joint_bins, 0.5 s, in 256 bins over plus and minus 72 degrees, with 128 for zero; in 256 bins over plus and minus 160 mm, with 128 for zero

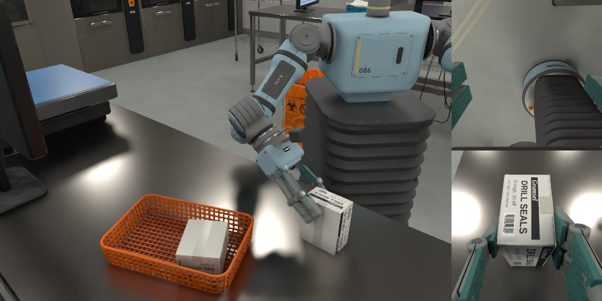R joints 37 35 88 -110 85 -37, 544 -274 80, 56 56 -61, 71 -70 0, 48. L joints 65 0 45 0 -110 0, 552 212 1, 0 0 -100, 0 -100 0, 120. Torso joints 306. Camera 1148 -455 529, -88 1 -47, 3 100 -3

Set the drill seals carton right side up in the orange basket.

116 145 164 120 123 176 80 128 128 128 128 128 128 255 128
